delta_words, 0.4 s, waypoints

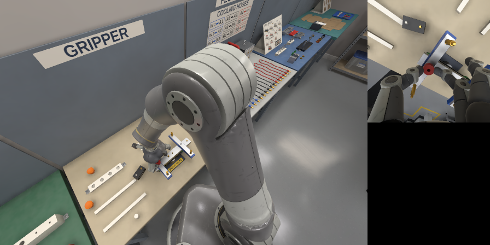R -137 743 293, 0 100 0, 27 0 96, 22, tips 0 -24 176, 30 95 176, 0 21 178, -30 95 176. Base. Camera 1725, 0 80 59, 100 0 0

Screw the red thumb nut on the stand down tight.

R left 1 up 1 away 1 cw 50 close 16t500522491i500500500m500470486r500500500 B500500500
